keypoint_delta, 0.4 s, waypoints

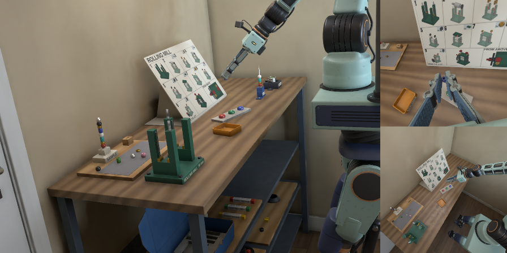R 98 347 1645, -70 71 6, 9 0 100, 11. Base. Camera 516, -4 31 95, 99 12 0

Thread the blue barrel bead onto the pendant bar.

R568492561501500534509500523 B500500500
